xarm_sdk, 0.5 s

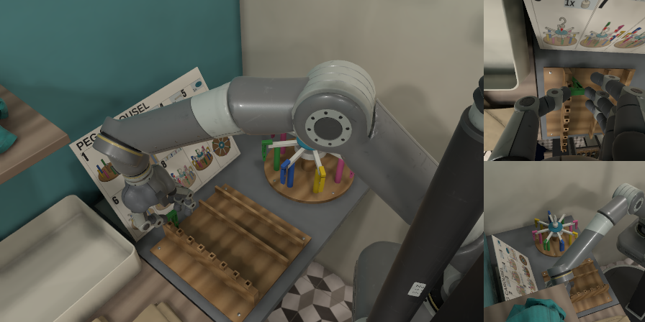R 142 638 101, 10 -4 -99, 89 -45 11, 25, tips 0 0 169, 30 56 178, 0 48 178, -30 56 178. Base. Camera -338 292 847, 68 20 -71, 24 -97 -4
arm.set_servo_cartesian([142.2, 638.2, 101.0, 173.7, -0.3, 63.2])
arm.set_gripper_position(137)
arm.move_thumb(0.0, 0.0, 169.5)
arm.move_index(30.3, 56.0, 178.1)
arm.move_middle(0.0, 47.9, 178.3)
arm.move_ring(-30.3, 56.1, 178.5)
base.move(0.0, 0.0, 0.0)

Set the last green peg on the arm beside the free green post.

arm.set_servo_cartesian([165.0, 611.8, 210.2, 173.6, 0.5, 55.2])
arm.set_gripper_position(56)
arm.move_thumb(0.0, 5.0, 167.0)
arm.move_index(30.3, 56.4, 178.1)
arm.move_middle(0.0, 38.8, 177.3)
arm.move_ring(-30.3, 55.8, 178.4)
